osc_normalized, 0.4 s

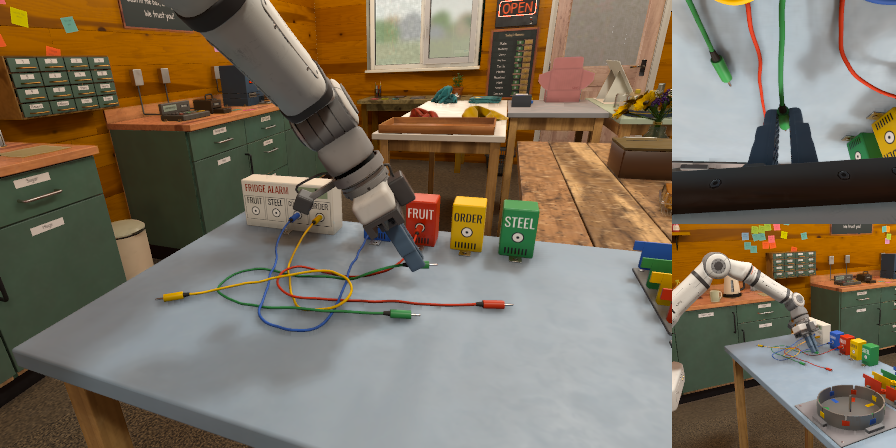R 737 44 60, 29 -42 -86, 83 56 0, 10. Camera 290 -189 312, 72 59 -37, 62 -78 -4

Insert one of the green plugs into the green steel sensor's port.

[0.131, -0.156, 0.055, -0.011, 0.024, 0.411, 1.00]
